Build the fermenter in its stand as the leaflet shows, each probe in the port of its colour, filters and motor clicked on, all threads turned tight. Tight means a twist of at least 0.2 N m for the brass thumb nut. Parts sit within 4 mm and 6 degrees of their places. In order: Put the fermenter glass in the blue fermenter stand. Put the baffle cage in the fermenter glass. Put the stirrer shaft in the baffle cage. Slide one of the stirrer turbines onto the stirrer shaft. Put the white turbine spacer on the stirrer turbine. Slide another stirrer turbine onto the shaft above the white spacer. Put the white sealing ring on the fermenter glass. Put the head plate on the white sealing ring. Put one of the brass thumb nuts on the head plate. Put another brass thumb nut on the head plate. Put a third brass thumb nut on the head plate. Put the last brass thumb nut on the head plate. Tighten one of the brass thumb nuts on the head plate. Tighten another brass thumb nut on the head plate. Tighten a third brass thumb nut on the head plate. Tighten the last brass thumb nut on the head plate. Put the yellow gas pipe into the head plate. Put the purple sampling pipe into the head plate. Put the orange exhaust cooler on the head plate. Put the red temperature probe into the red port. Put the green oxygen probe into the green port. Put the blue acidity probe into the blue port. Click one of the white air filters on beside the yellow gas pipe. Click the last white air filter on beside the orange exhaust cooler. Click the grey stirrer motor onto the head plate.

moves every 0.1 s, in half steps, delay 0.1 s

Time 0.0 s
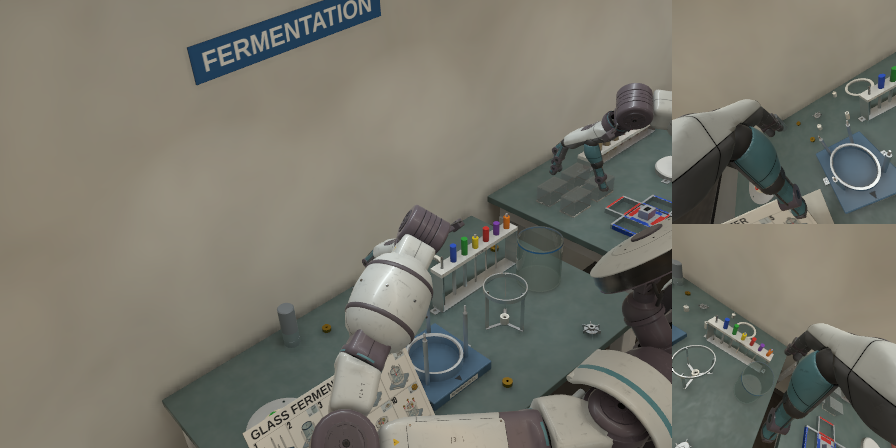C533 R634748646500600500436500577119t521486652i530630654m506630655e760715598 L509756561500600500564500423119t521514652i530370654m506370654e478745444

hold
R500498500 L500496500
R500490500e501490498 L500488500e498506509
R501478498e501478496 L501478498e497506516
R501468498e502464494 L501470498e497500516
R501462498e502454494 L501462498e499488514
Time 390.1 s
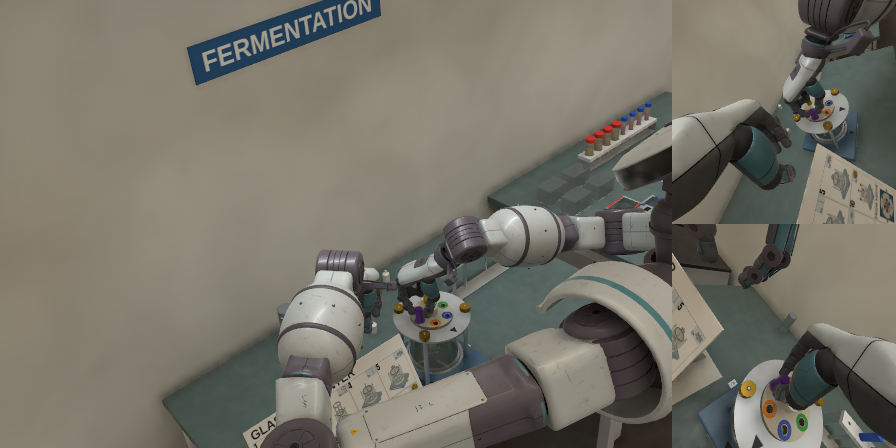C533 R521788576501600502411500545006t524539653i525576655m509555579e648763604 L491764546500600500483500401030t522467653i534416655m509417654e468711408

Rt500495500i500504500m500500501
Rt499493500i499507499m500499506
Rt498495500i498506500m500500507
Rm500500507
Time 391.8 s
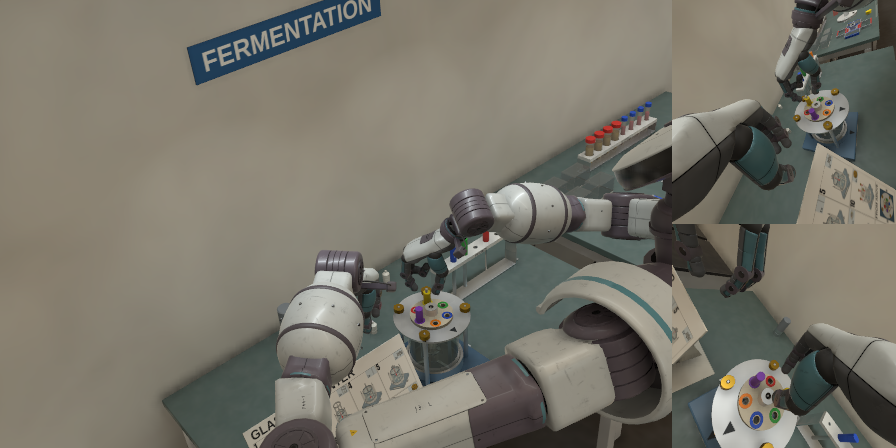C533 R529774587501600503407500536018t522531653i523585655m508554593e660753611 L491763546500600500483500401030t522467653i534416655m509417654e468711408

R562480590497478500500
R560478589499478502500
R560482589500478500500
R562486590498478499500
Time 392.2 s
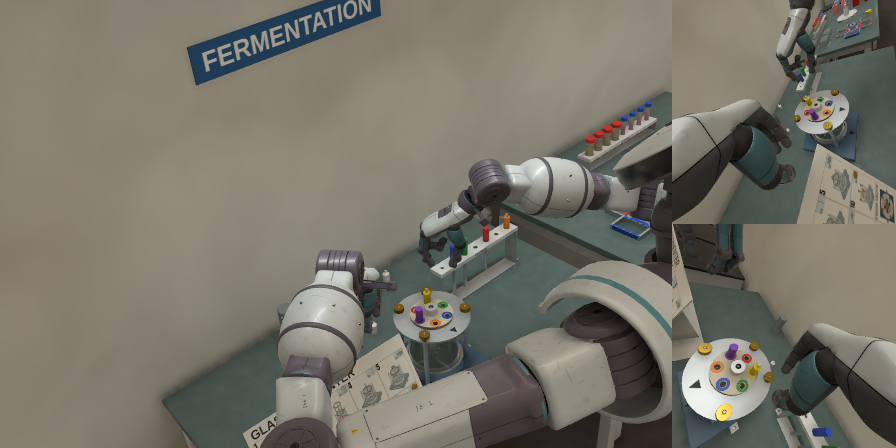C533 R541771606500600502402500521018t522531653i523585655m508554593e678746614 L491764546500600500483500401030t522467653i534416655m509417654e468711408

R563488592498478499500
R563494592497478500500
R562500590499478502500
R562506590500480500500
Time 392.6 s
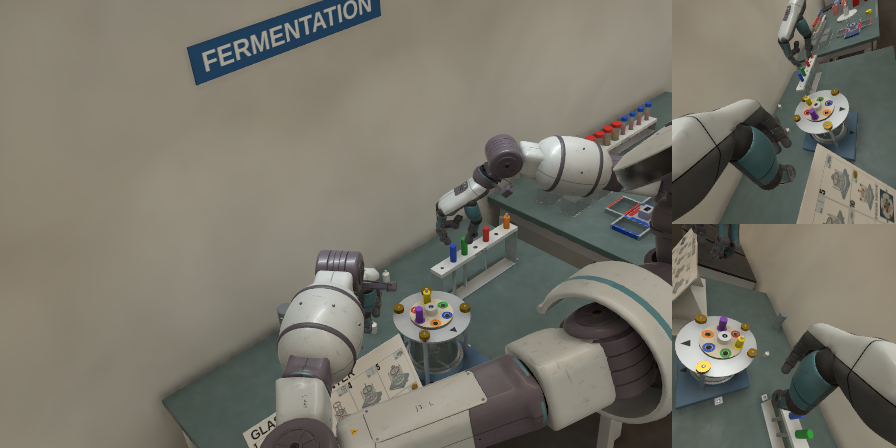C533 R554769624500600501400500505018t522531653i523585655m508554593e691741614 L491764546500600500483500401030t522467653i534416655m509417654e468711408

R562510590500480500500
R560514589498478499500e528482499
R560520589498478499500
R558522588500478500500
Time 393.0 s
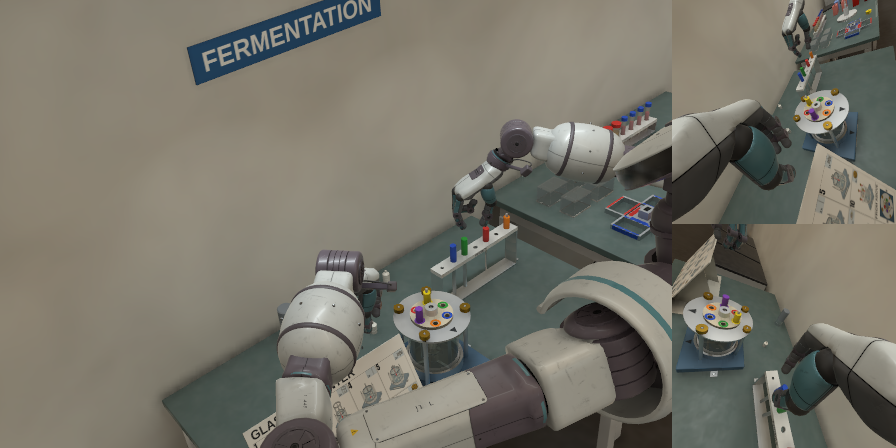C533 R566771643500600500401500489018t522531653i523585655m508554593e697737614 L491763546500600500483500401030t522467653i534416655m509417654e468711408

R561528588500478500500
R560532586501478498500
R558534585501478498500
R558534585501478498500
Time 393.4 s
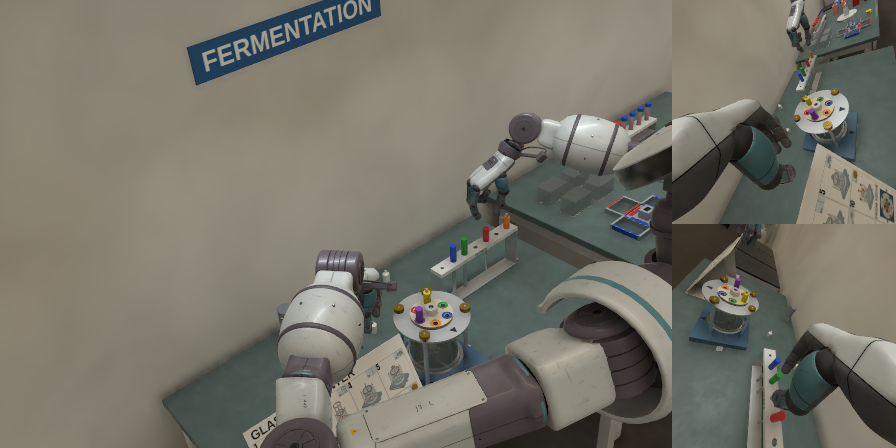C533 R579777661499600500403499474018t522531653i523585655m508554593e697738614 L491763546500600500483500401030t522467653i534416655m509417654e468711408

R558534585501478498500
R556534584500478497500e467492513
R549534573500480497500e462490514
R542532563501484498500e463492512
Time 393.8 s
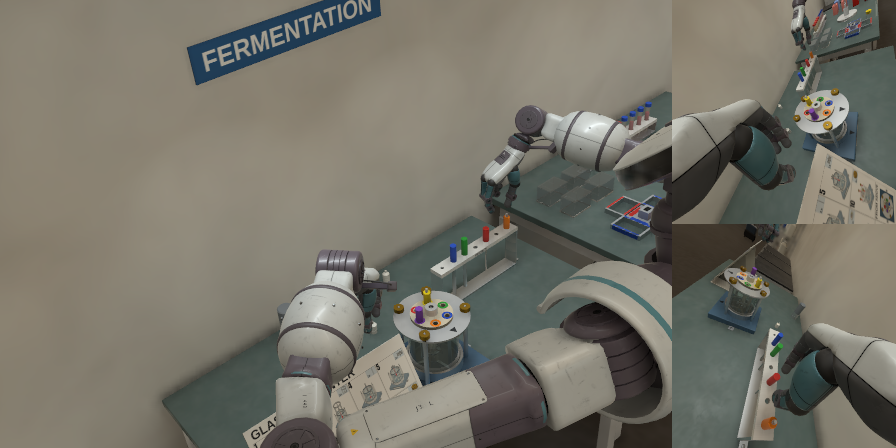C533 R591784678500600499409499459018t522531653i523585655m508554593e691737616 L491764546500600500483500401030t522467653i534416655m509417654e468711408

R527528544501490498500
R516528522
R504522505
R500510500
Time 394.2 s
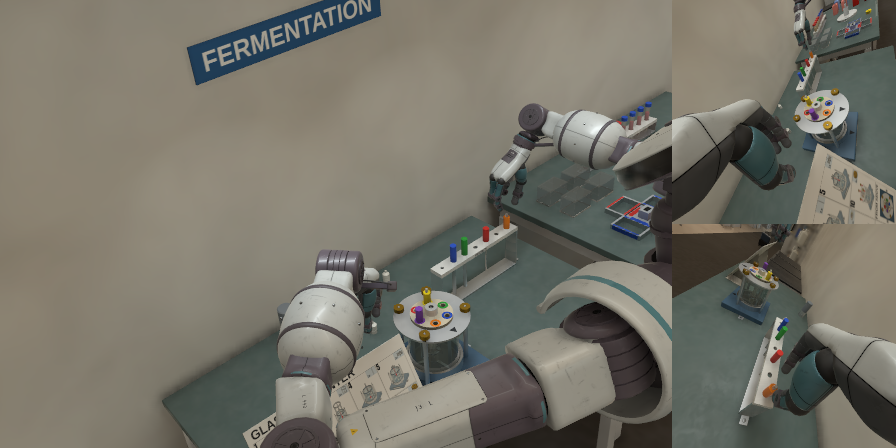C533 R596790686500600499411499454018t522531653i523585655m508554593e687737616 L491764546500600500483500401030t522467653i534416655m509417654e468711408

hold
R500500500
hold
R499510502
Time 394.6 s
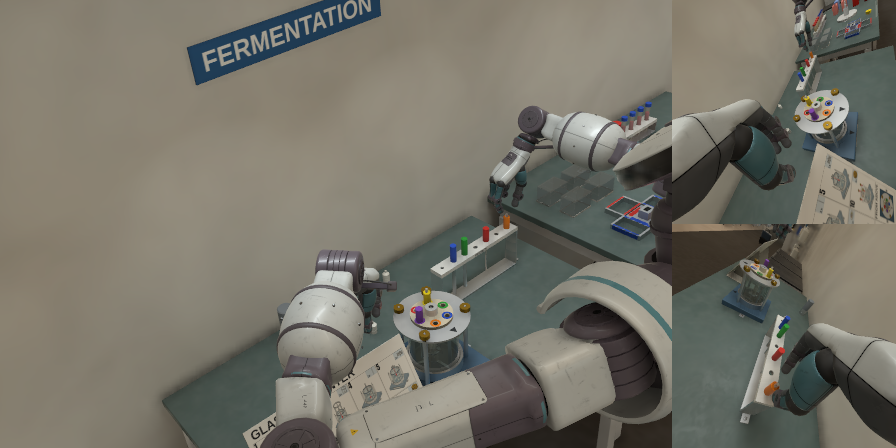C533 R596791686500600500411500454018t522531653i523585655m508554593e687738616 L491763546500600500483500401030t522467653i534416655m509417654e468711408

R497524500502498501500
R497538500
R497544500
R497540500t500503500i500497500
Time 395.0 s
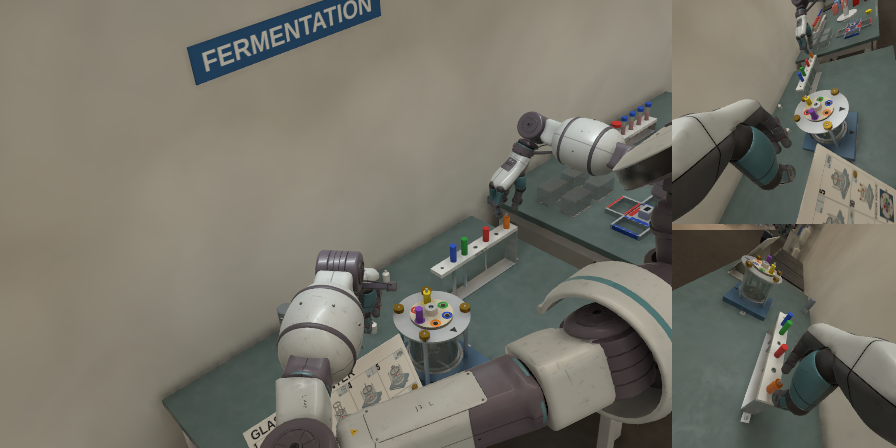C533 R595797686500600500412500453018t522531653i523585655m508554593e685740616 L491764546500600500483500401030t522467653i534416655m509417654e468711408

R498534499t500505500i500496500
R500520500i500496500
R500508500t499504500i500496500
Rt499503500i500496500
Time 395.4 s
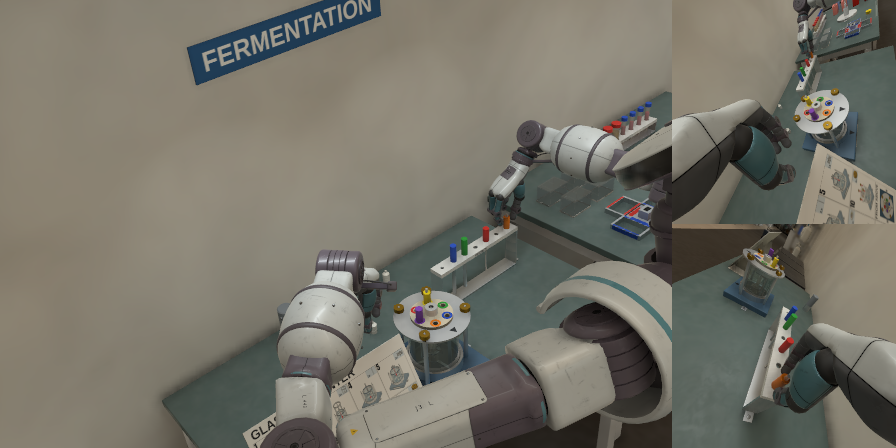C533 R595802686500600500412500453011t522536653i523581655m508554593e685742615 L491763546500600500483500401030t522467653i534416655m509417654e468711408

Rt500503499i501496499m500500499
Rt500499500i500499500m501500500
Rt500502500i500497500m500500501
Rt500502501i500498501m500500501
Rt500503500i500496500
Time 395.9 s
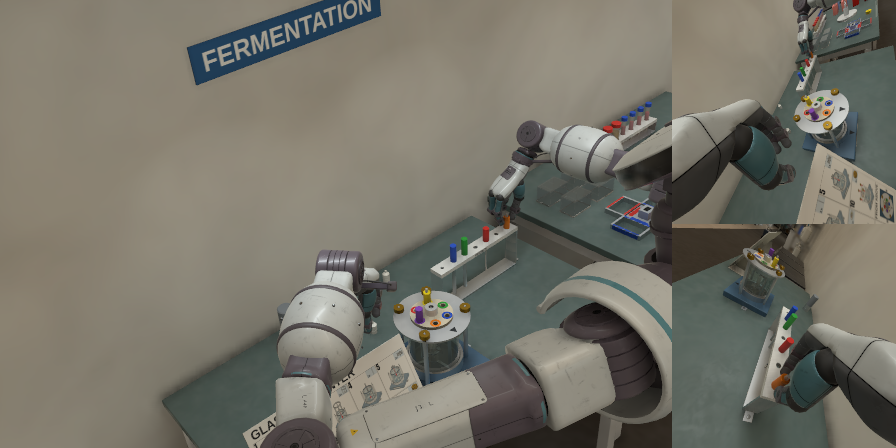C533 R595802686500600500412500453007t521538653i524577655m509554593e685742615 L491764546500600500483500401030t522467653i534416655m509417654e468711408

Rt500504500i500501500
Rt500507498i501492498m500500498
Rt502515495i503484494m500499496
Rt502521492i504476491
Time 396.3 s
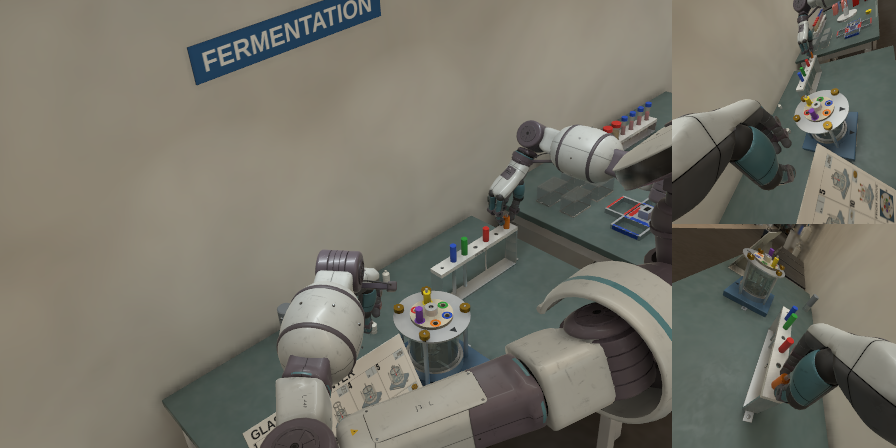C533 R595802686500600500412500453004t521541653i524575655m509554592e685742615 L491764546500600500483500401030t522467653i534416655m509417654e468711408

Rt503521493i504478492m500500496
Rm500500496
Rm500500496
Rm500500496
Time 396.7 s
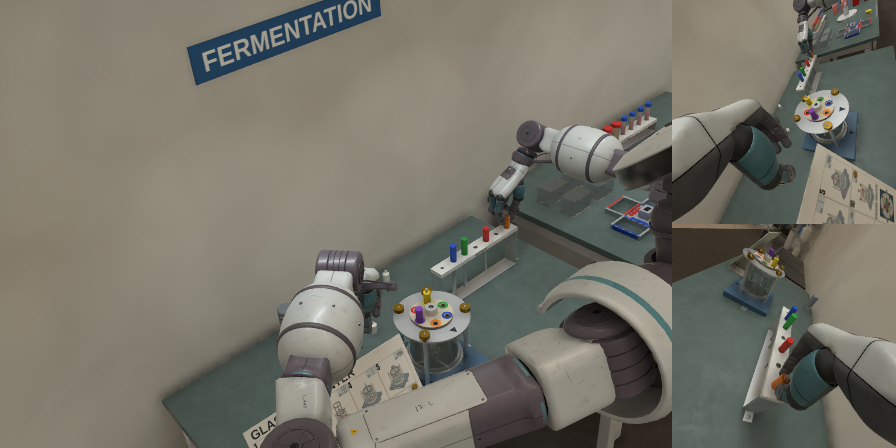C533 R595802686500600500412500453002t521541653i525574654m509554587e685742615 L491763546500600500483500401030t522467653i534416655m509417654e468711408

R500496500
R500480500m500500496
R500456500
R498428493t504521493m500500496e515470509
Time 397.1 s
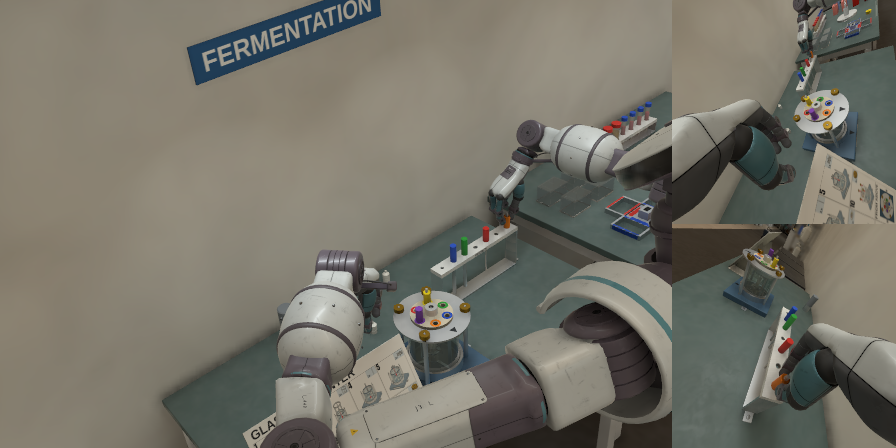C533 R595799686500600500412500453002t520541653i525574654m509554582e685741616 L491764546500600500483500401030t522467653i534416655m509417654e468711408

R491412483
R476418456m500501498
R460438431
R449466413
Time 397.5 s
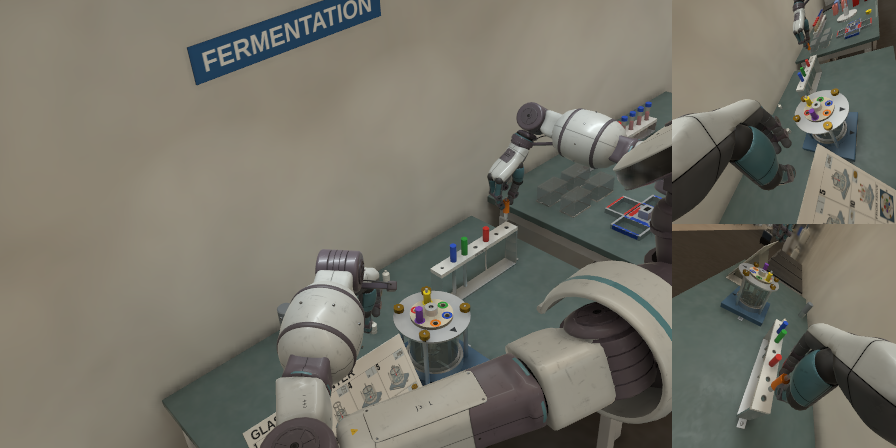C533 R592783680500600501412500453002t520541653i525573654m509555579e690736616 L492763546500600500483500401030t522467653i534416655m509417654e468711408

R444478406
R442486402t505522493m500501500e514508495
R443488400e508506496
R443488403e501508496
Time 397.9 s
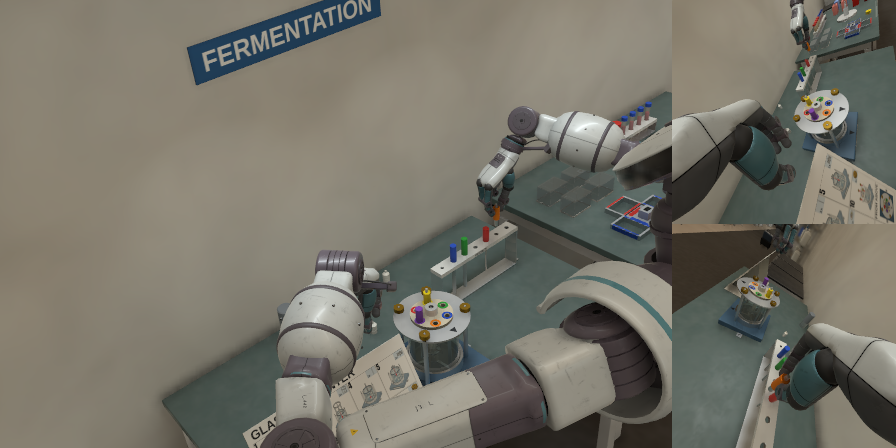C533 R581779661500600501412501453003t521541653i525574654m509556579e693738615 L491764546500600500483500401030t522467653i534416655m509417654e468711408

R443486403e494510498
R442488402e488512499
R442490402e483512499
R442486402
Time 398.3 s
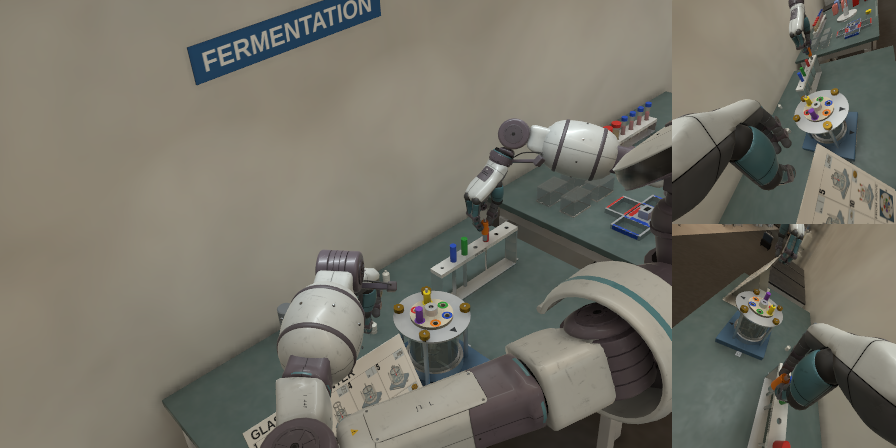C533 R569776640500600501412501453003t521541653i525574654m509556579e691740615 L492764546500600500483500401030t522467653i534416655m509417654e468711408

R443486403
R444488402
R443488403
R443488403t506521493
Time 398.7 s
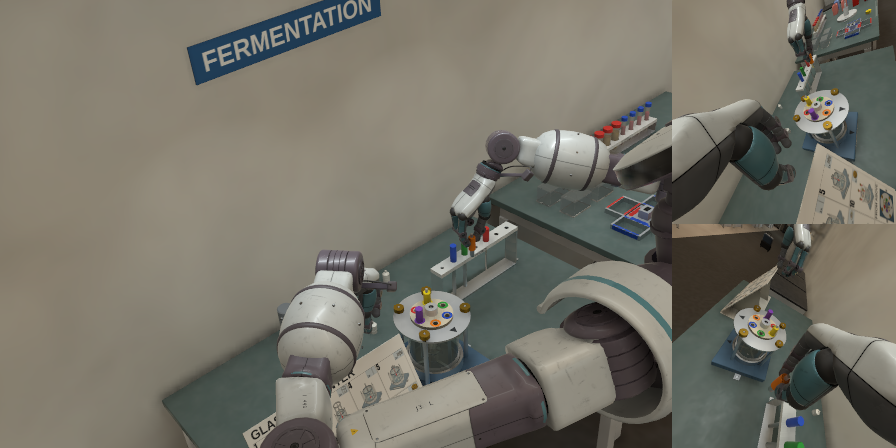C533 R557773620500600501412500453003t521541653i525574654m509556579e685743615 L491764546500600500483500401030t522467653i534416655m509417654e468711408

R442486402e451510505
R442486402e446508504
R443488403e440510502
R443486403e436512498
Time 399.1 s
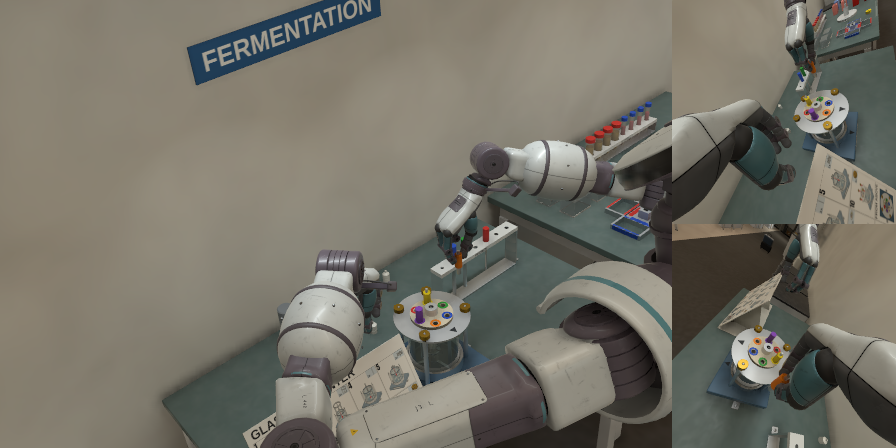C533 R545771600500600501412500453003t522541653i525574654m509556579e674745615 L491764546500600500483500401030t522467653i534416655m509417654e468711408

R444488402498500499500e432512496
R445496404e431514492
R448508410e436518488
R461534432e458528485
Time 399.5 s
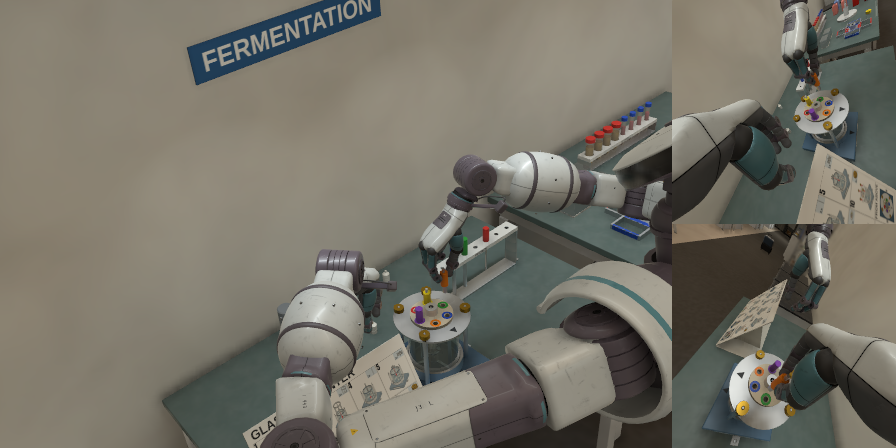C533 R534769580501600500412501453003t522541653i525574654m509556579e660748614 L491763546500600500483500401030t522467653i534416655m509417654e468711408

R476550459e481530485
R491550483
R498536496
R500518500
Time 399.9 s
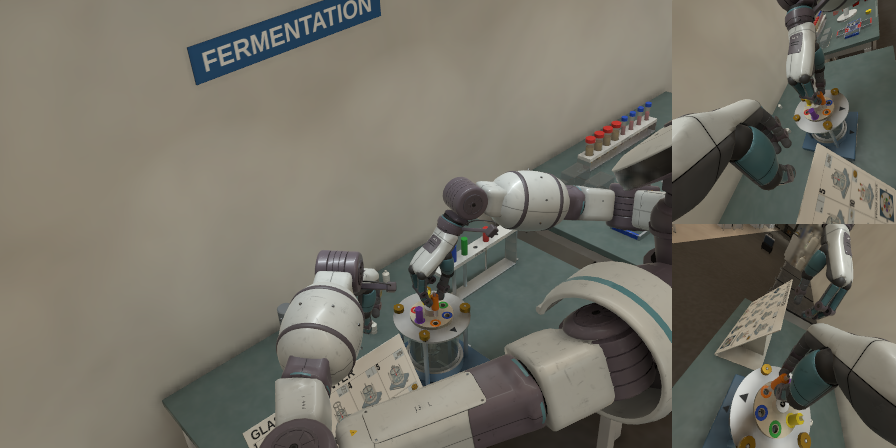C533 R530778573501600500412501453003t522541653i525574654m509556579e657753611 L491764546500600500483500401030t522467653i534416655m509417654e468711408

hold
R500500500
hold
hold
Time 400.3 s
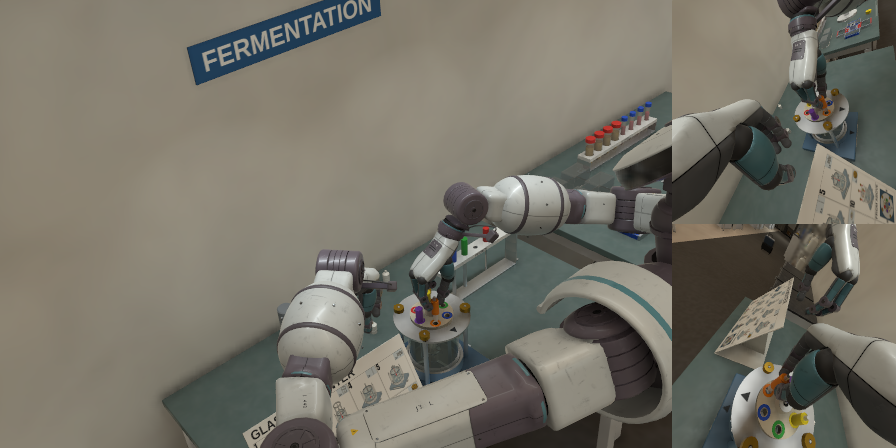C533 R530780572501600500412501453003t522541653i525574654m509556579e658753611 L491763546500600500483500401030t522467653i534416655m509417654e468711408

R502504501500500503500
R500508500502500504500
R500510500
R500510500
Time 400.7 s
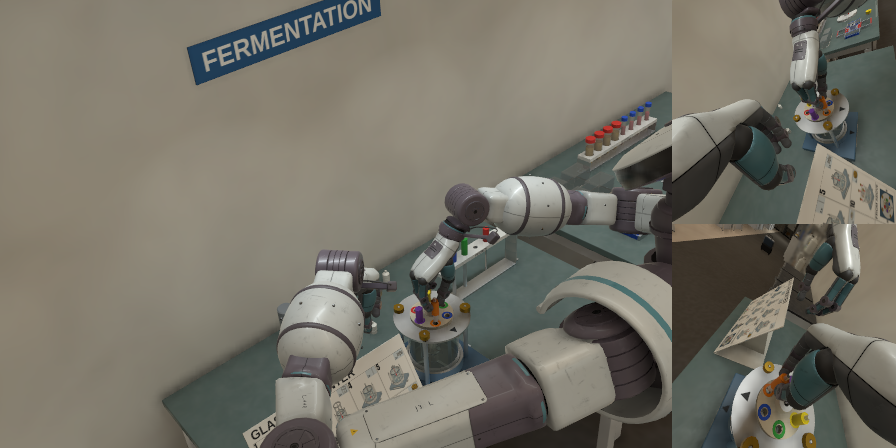C533 R530781573499600501412499453003t522541653i525574654m509556579e659754611 L491764546500600500483500401030t522467653i534416655m509417654e468711408

R500512500
R500512500
R500510500
R500510500
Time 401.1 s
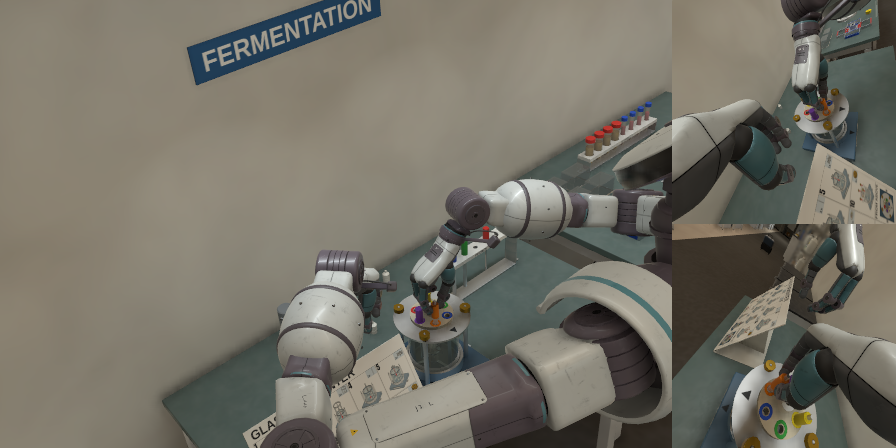C533 R530783573499600501412499453003t522541653i525574654m509556579e659755610 L491764546500600500483500401030t522467653i534416655m509417654e468711408

Rt506522492i502480492
hold
hold
hold
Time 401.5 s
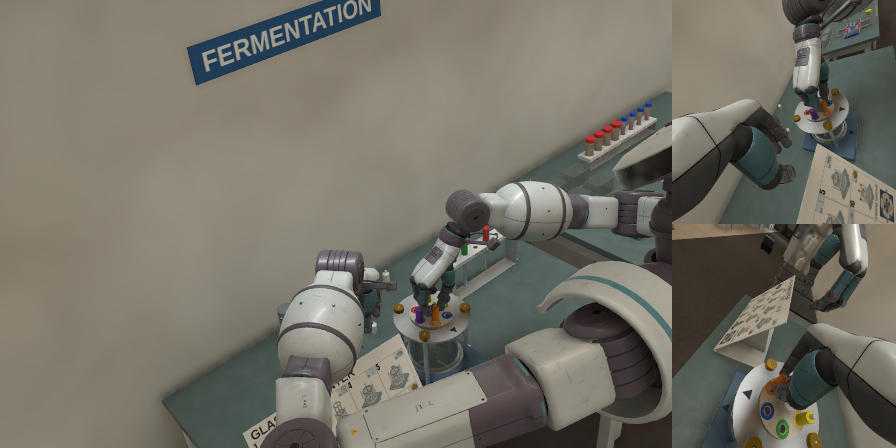C533 R530784573499600501412499453003t524542653i524574654m509556579e659756610 L491763546500600500483500401030t522467653i534416655m509417654e468711408

R501510498
R501518498t503521493
R500522500
R500516500
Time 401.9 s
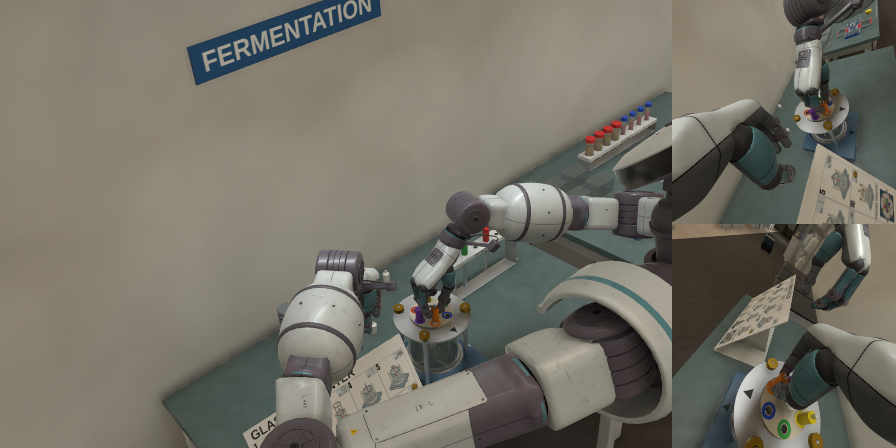C533 R530786572499600501412499453003t524542653i524574654m509556579e660757609 L491764546500600500483500401030t522467653i534416655m509417654e468711408

R500510500
hold
hold
Rt502521493
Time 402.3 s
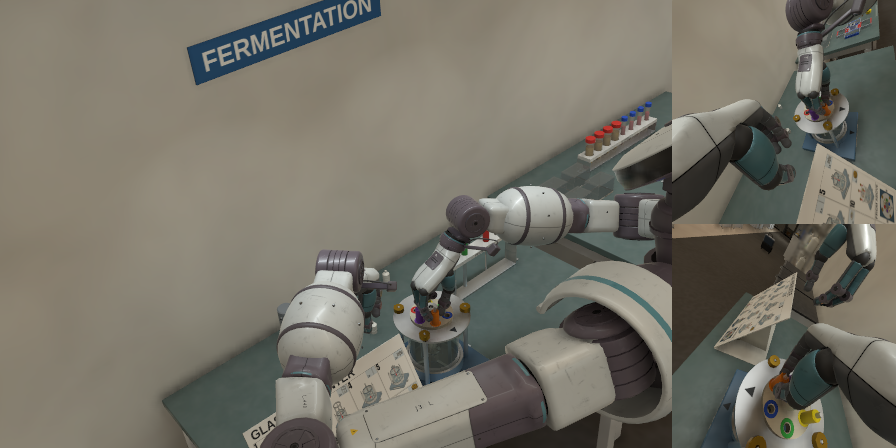C533 R530788573499600501412499453003t524542653i524574654m509556579e660757609 L491764546500600500483500401030t522467653i534416655m509417654e468711408

Rt501516495i503484495
Rt501505499i501494499
Rt501500500i500501500
Rt501499500
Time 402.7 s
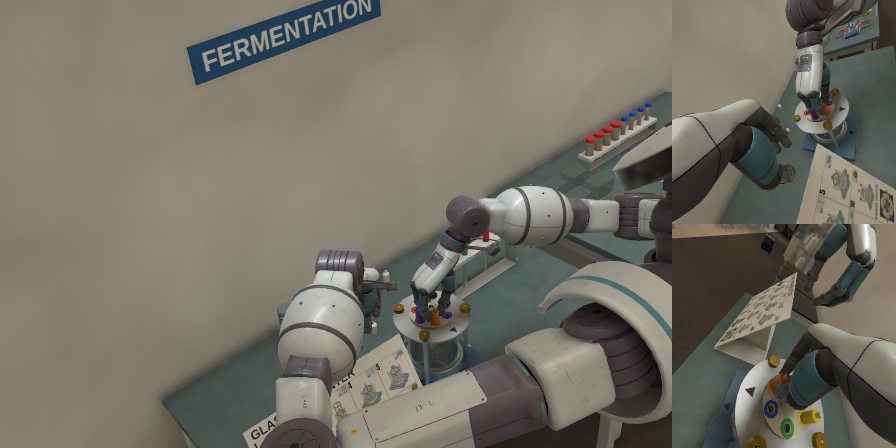C533 R530788573499600501412499453004t524541653i524575655m509556579e660757609 L491763546500600500483500401030t522467653i534416655m509417654e468711408

hold
Rt500499500i500500499
Rt500498500i499503500
Rt499494500i499506500m500499503
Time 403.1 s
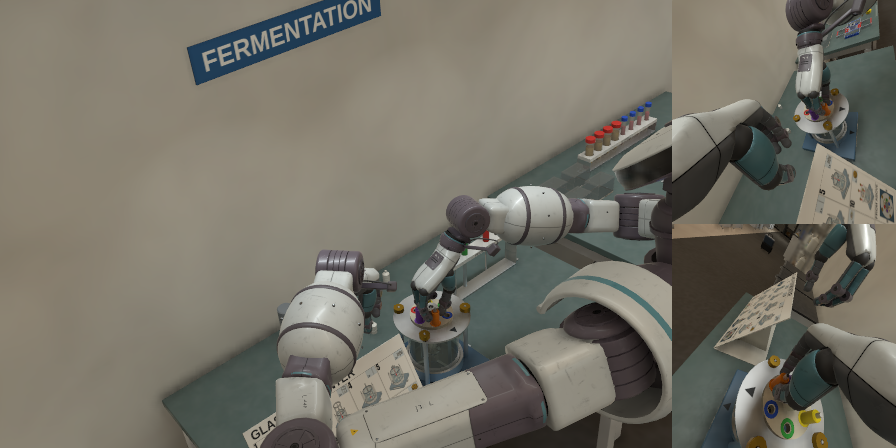C533 R530788573499600501412499453007t524539653i524577654m509556579e660757609 L491764546500600500483500401030t522467653i534416655m509417654e468711408

Rt498494500i499506500m500498505
Rt498496500m500499509
Rm500501506
Rt499500500m500500504
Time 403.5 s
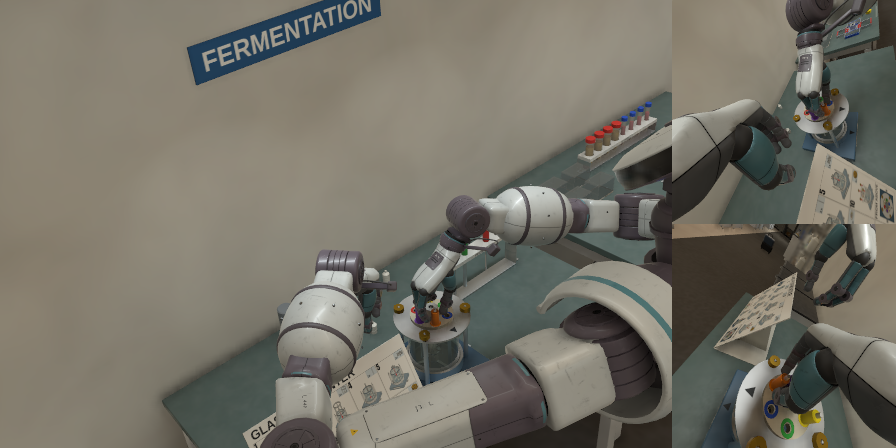C533 R530788573499600501412499453015t522533653i523583654m509554586e660757609 L491763546500600500483500401030t522467653i534416655m509417654e468711408

Rm500500503
Rm500500503
Rm500500503
R500498500m500500503
R500482500
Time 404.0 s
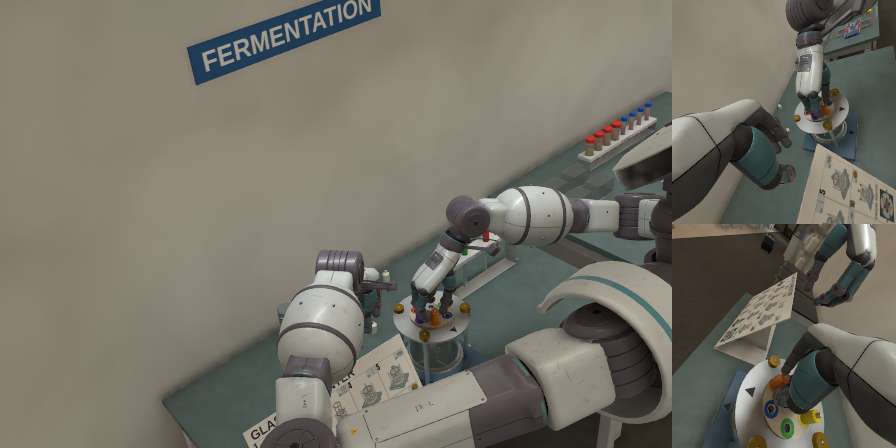C533 R530788573499600501412499453015t522533653i523583654m509554591e660757609 L491764546500600500483500401030t522467653i534416655m509417654e468711408

R500460500t500498500i500502500
R502434507
R509422517
R523444548
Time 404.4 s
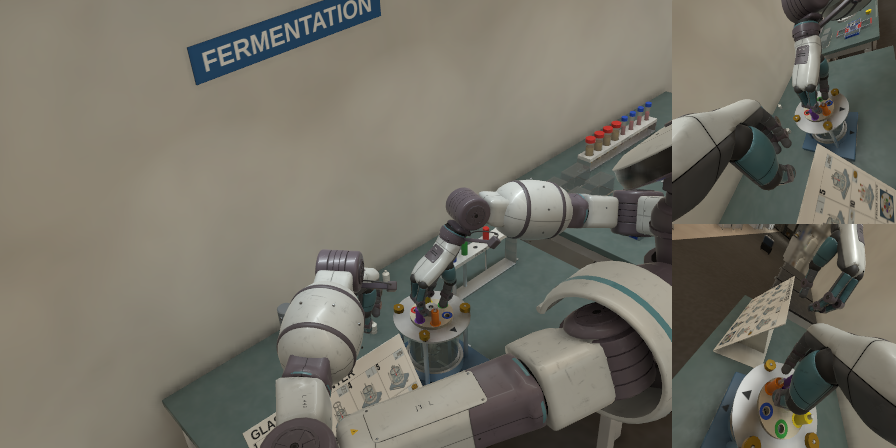C533 R530779573499600501412499453018t522532653i523585654m509554592e659752612 L491763546500600500483500401030t522467653i534416655m509417654e468711408

R539480578
R548506598
R550512602
R547512602
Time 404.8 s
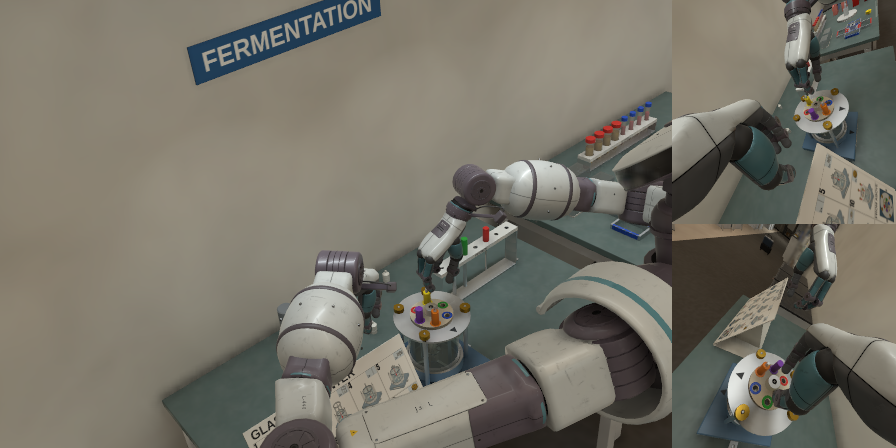C533 R538775589499600501412499453018t522531653i523585654m509554592e670749614 L491764546500600500483500401030t522467653i534416655m509417654e468711408

R547512599501500498500e551480506
R546512598e545478507
R548512598
R550514599
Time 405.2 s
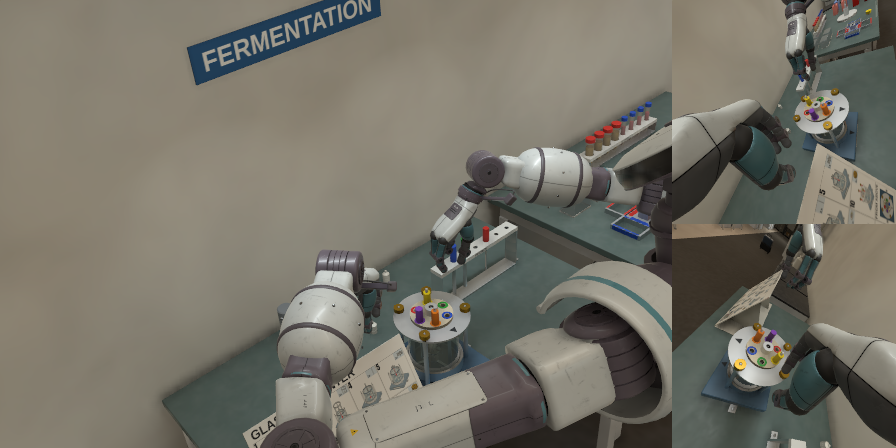C533 R547777610499600501412500453018t522531653i523585654m509554592e680745615 L491764545500600500483500401030t522467653i534416655m509417654e468711408

R549512601
R547512599
R547514597500500497500
R548514598
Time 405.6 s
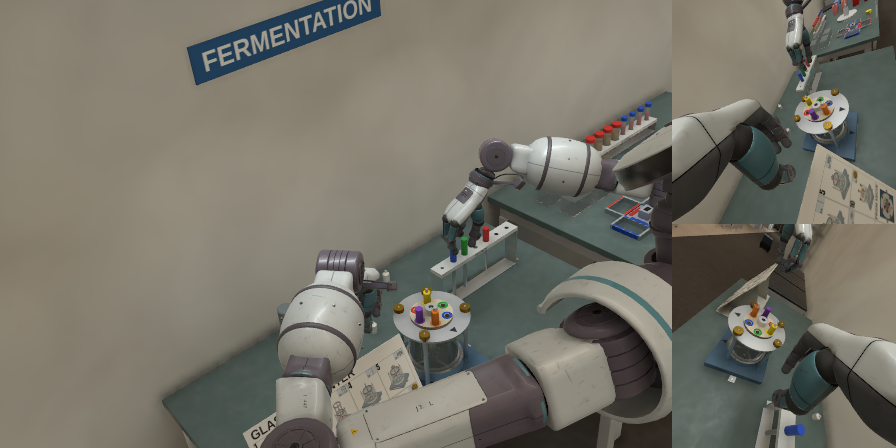C533 R557780630499600500412499453018t522531653i523585654m509554592e685744615 L492763546500600500483500401030t522467653i534416655m509417654e468711408

R546512598
R547512599e506484505
R547512599e502482507
R548510598
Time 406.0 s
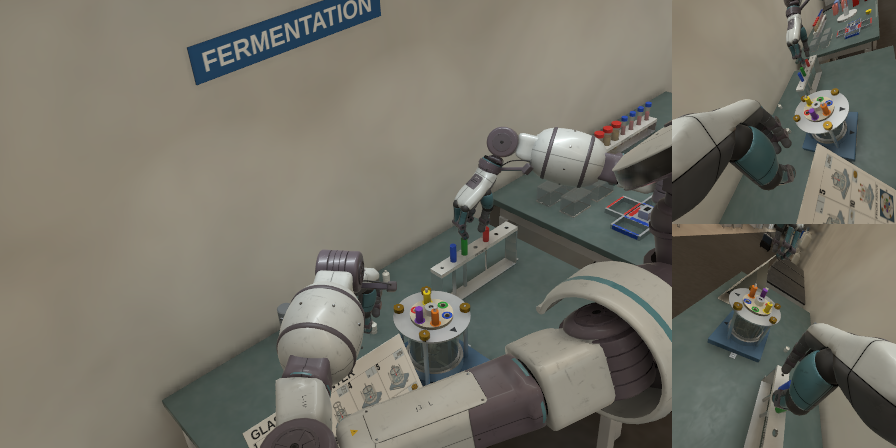C533 R567782650500600500412500453018t522531653i523585654m509554592e686741615 L491763546500600500483500401030t522467653i534416655m509417654e468711408

R545514593
R539514581
R530516563
R516520538
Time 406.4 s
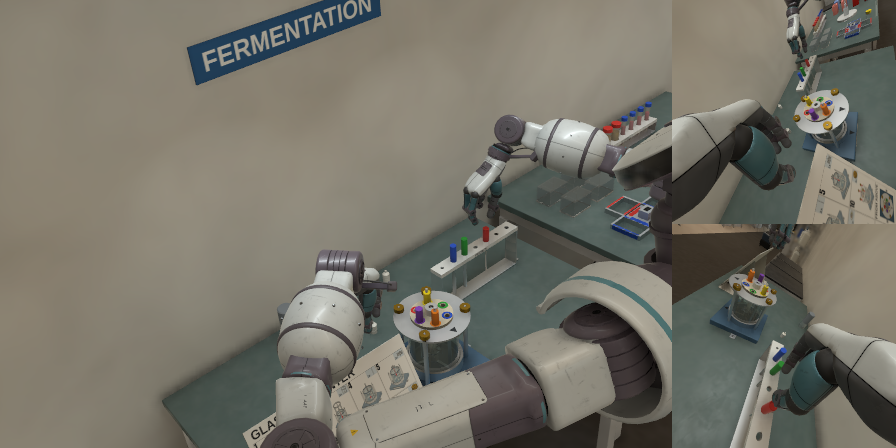C533 R576785668500600500412500453018t522531653i523585654m509554592e684740616 L491763546500600500483500401030t522467653i534416655m509417654e468711408

R508524516
R502516504
hold
hold
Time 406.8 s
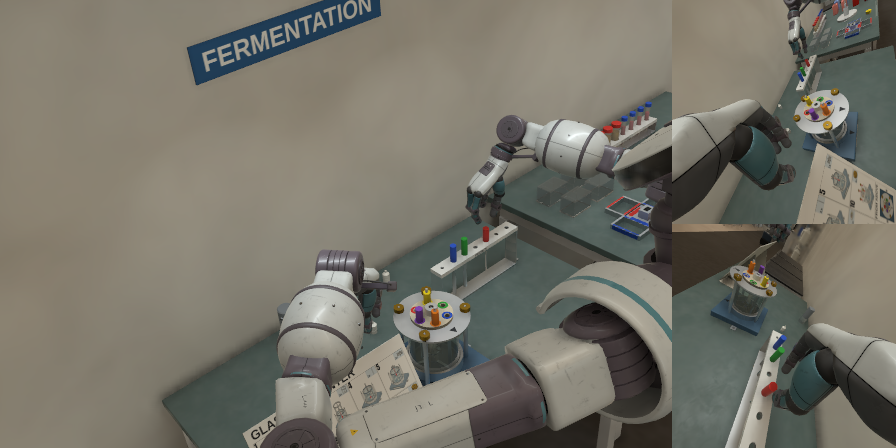C533 R577789672500600500412500453018t522531653i523585654m509554592e683740616 L491764546500600500483500401030t522467653i534416655m509417654e468711408

hold
R501518498
R501534498
R501548498498502499500
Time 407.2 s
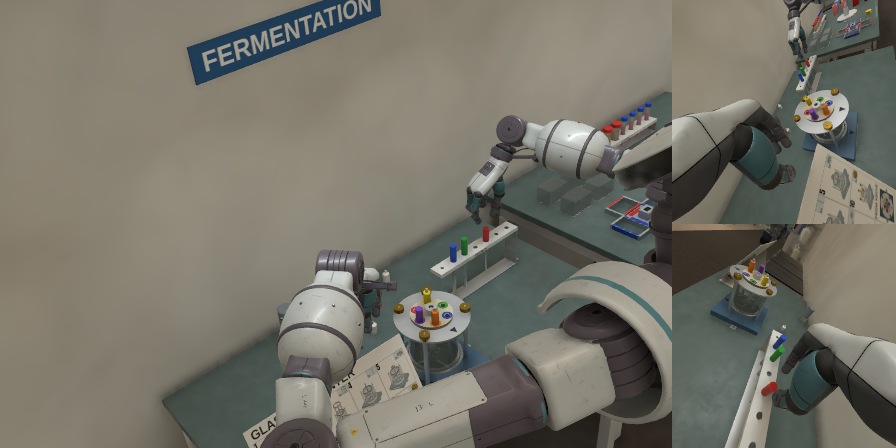C533 R578791672500600501412500453018t522531653i523585654m509554592e683742616 L491763546500600500483500401030t522467653i534416655m509417654e468711408

R500546500t500502500
R500540500t500505500i500496500e498508496
R498528499
R500512500t499504500
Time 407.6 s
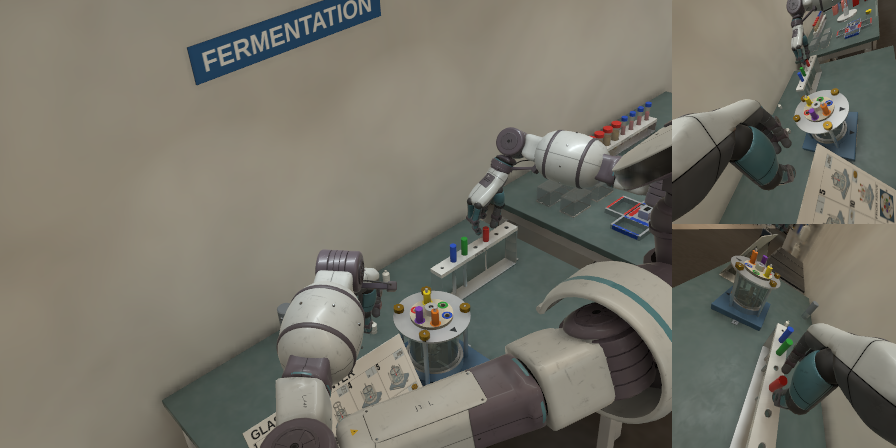C533 R578800672501600500411501454014t522534653i523583655m509554592e682744615 L491763546500600500483500401030t522467653i534416655m509417654e468711408

Rt499503500i500496500
Rt500502500
R500500500t501504499i501496499
Rt501500500i500500501
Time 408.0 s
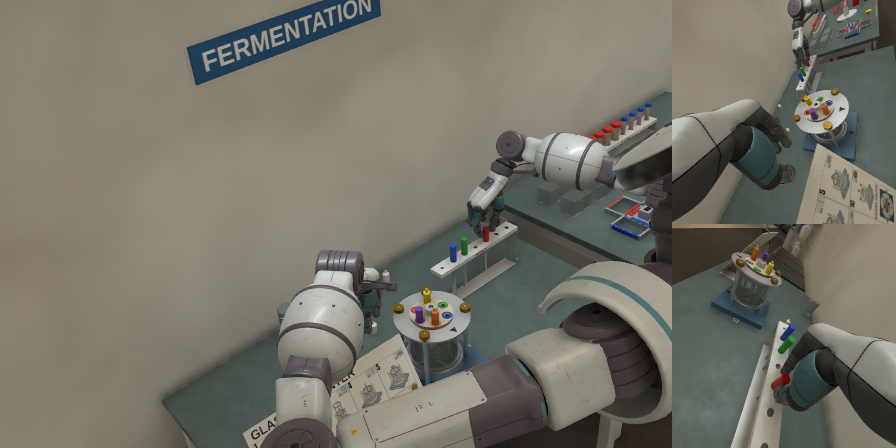C533 R578800672501600500411501454008t521538653i523579655m509554592e682744615 L491763546500600500483500401030t522467653i534416655m509417654e468711408

Rt500503500i500497500
hold
Rt500503500i501495500
Ri500497499
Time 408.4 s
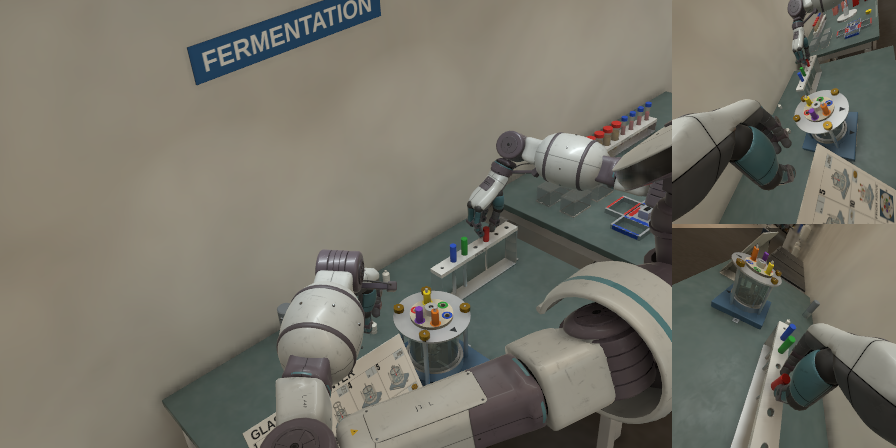C533 R578801672501600500411501454005t521540653i523577655m509554592e682744615 L491764546500600500483500401030t522467653i534416655m509417654e468711408

Rt501511497i502489497m500500497
Rt502519493i503481493m500499496
Rt503522492i504479492
Rt503522493i504478492m500500496
